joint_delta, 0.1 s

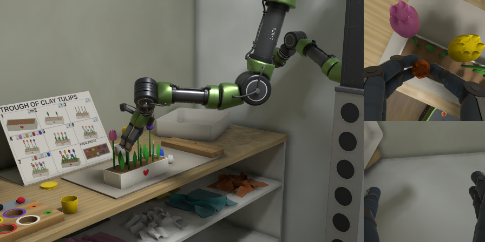R joints 4 -12 130 0 -75 0, 572 -253 373, 99 -7 -12, 12 0 99, 126, tips 0 -75 146, 12 74 147, -12 74 147. L joints 57 8 87 47 -94 56, 439 572 146, 39 22 -89, 48 -88 -1, 15, tips 0 14 143, 12 -17 145, -12 -20 146. Torso joints 776. Base. Camera -872 1472 611, 73 -64 -23, -66 -75 0

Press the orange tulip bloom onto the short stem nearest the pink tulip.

R500500499500501500500t500500500i500500500m500500500 L500500498502501499487t500501500i500499500m500499500 B500500500
